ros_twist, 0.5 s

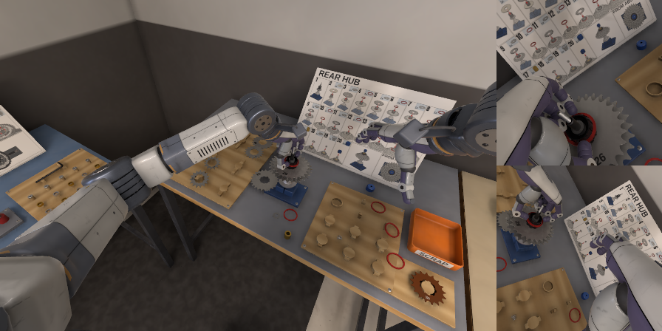R 502 -169 257, 0 0 -100, 93 37 0, 96, tips 15 -36 107, 21 130 106, 4 130 108, -12 131 104, -30 124 84. L 621 3 128, -11 -18 -98, -87 49 1, 23, tips 17 -20 107, 17 -72 108, 6 -45 65, -10 -42 58, -22 -41 53. Base. Head 13 45. Camera 129 18 596, 68 16 -71, 23 -97 0

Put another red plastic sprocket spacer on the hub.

right_twist: {linear: {x: 0.000, y: 0.000, z: 0.000}, angular: {x: 0.00, y: 0.00, z: 0.00}}
right_gripper: {position: 0.096}
right_thumb: {thumb_x: 0.000, thumb_y: 0.000, thumb_z: 0.000}
right_index: {index_x: 0.000, index_y: 0.000, index_z: 0.000}
right_middle: {middle_x: 0.000, middle_y: 0.000, middle_z: 0.000}
right_ring: {ring_x: 0.000, ring_y: 0.000, ring_z: 0.000}
right_little: {little_x: 0.000, little_y: 0.000, little_z: 0.000}
left_twist: {linear: {x: -0.001, y: 0.001, z: -0.007}, angular: {x: 0.00, y: 0.00, z: 0.00}}
left_gripper: {position: 0.008}
left_thumb: {thumb_x: 0.000, thumb_y: 0.000, thumb_z: 0.000}
left_index: {index_x: 0.000, index_y: 0.000, index_z: 0.000}
left_middle: {middle_x: 0.000, middle_y: 0.000, middle_z: 0.000}
left_ring: {ring_x: 0.000, ring_y: 0.000, ring_z: 0.000}
left_little: {little_x: 0.000, little_y: 0.000, little_z: 0.000}
cmd_vel: {linear: {x: 0.000, y: 0.000}, angular: {z: 0.000}}
head: {pan: 0.00, tilt: 0.00}
